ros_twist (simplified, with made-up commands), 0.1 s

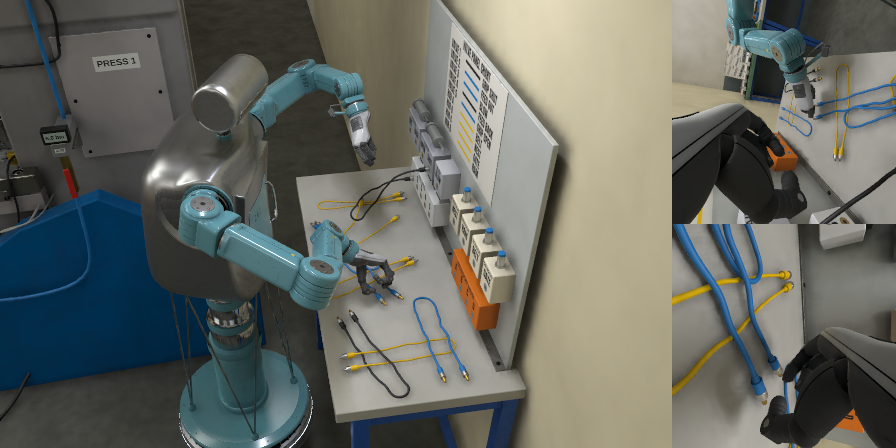R 471 -95 33, 36 -48 -80, 80 60 -1, 11, tips 17 27 106, 18 63 107, 6 43 74. L 429 197 266, 50 0 -87, 0 100 0, 12, tips 17 -28 106, 17 -67 108, 6 -43 74. Base. Camera 528 -1368 1245, -11 79 -61, 99 12 -2

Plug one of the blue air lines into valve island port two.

right_twist: {linear: {x: -0.001, y: 0.000, z: -0.081}, angular: {x: 0.09, y: 0.01, z: -0.09}}
right_gripper: {position: 0.012}
right_thumb: {thumb_x: 0.002, thumb_y: 0.016, thumb_z: 0.005}
right_index: {index_x: 0.000, index_y: 0.000, index_z: 0.000}
right_middle: {middle_x: 0.000, middle_y: 0.000, middle_z: 0.000}
left_twist: {linear: {x: 0.000, y: 0.000, z: 0.000}, angular: {x: 0.00, y: 0.00, z: 0.00}}
left_gripper: {position: 0.013}
left_thumb: {thumb_x: 0.000, thumb_y: 0.000, thumb_z: 0.000}
left_index: {index_x: 0.000, index_y: 0.000, index_z: 0.000}
left_middle: {middle_x: 0.000, middle_y: 0.000, middle_z: 0.000}
cmd_vel: {linear: {x: 0.000, y: 0.000}, angular: {z: 0.00}}
